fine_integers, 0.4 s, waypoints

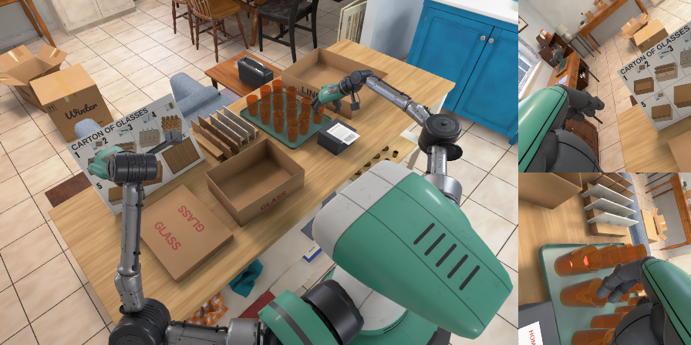R 631 -481 174, 23 -25 -94, 71 70 -1, 55, tips 15 11 124, 24 79 126, 6 83 125, -10 40 66, -21 39 60. L 526 307 455, 27 4 -96, -95 -17 -27, 96, tips 15 12 123, 21 -106 124, 4 -106 125, -13 -107 122, -28 -104 102. Base. Camera -77 342 1029, 55 -37 -75, -61 -79 -5
63138,-48066,17434,10877,25999,-2058,5523,1517,1084,12440,2389,7933,12563,603,8281,12535,-976,4012,6629,-2147,3927,5969,52559,30748,45502,-22400,18751,-2626,9600,1503,1204,12307,2110,-10567,12423,398,-10622,12529,-1254,-10689,12155,-2813,-10439,10221,0,0,0

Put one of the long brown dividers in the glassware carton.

63161,-48027,15516,10866,26003,-2019,2668,1516,2664,12440,2384,6557,12566,602,6810,12539,-978,4019,6612,-2132,3926,5964,52546,30754,45521,-22399,18750,-2630,9600,1502,1198,12309,2110,-10565,12424,398,-10619,12530,-1255,-10691,12154,-2813,-10437,10222,8,1,1
